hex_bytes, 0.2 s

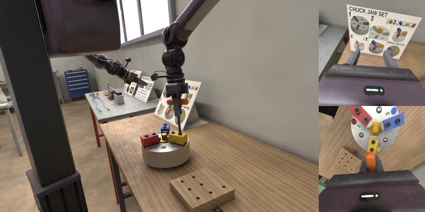R 50 231 747, 0 100 0, 34 0 94, 17. L -124 172 1238, 70 57 43, 53 0 -85, 70. Base. Camera 1232, -3 26 97, 99 10 0

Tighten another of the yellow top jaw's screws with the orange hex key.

7F58018037FC7FCD4BFFC8008008008008008005D4800800800
